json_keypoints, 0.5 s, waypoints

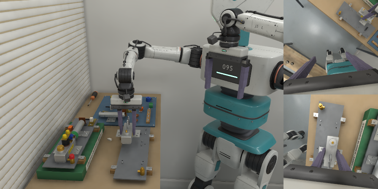R 506 -236 92, -1 0 -100, 73 -69 -1, 44. L 291 77 324, 0 0 -100, 0 -100 0, 128. Base. Camera 1098 562 664, -60 -71 -37, -76 65 0
{"right": {"points": [507.0, -236.7, 212.4, 482.6, -214.5, 92.7, 528.8, -258.2, 92.1]}, "left": {"points": [291.0, 77.2, 444.2, 291.1, 3.4, 324.1, 291.1, 151.4, 324.3]}, "base": [0.0, 0.0, 0.000]}

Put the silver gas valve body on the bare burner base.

{"right": {"points": [567.4, -132.4, 198.7, 548.4, -113.4, 78.7, 586.7, -150.9, 78.6]}, "left": {"points": [290.8, 77.7, 443.6, 290.8, 3.7, 323.6, 290.8, 151.7, 323.6]}}
